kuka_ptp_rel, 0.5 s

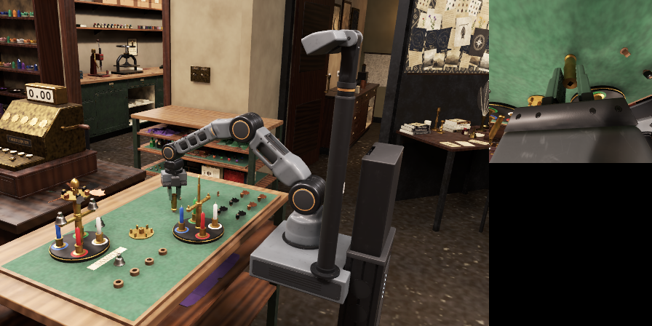R joints 0 44 75 0 60 45, 615 -1 83, 0 0 -100, -71 -70 0, 21. Torso joints 526. Base. Camera -301 1276 731, 41 -86 -30, -90 -44 4

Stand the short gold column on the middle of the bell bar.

PTP_REL {A1 -2.58, A2 -12.13, A3 6.83, A4 -0.02, A5 5.31, A6 2.61}
GRIP(0.9)
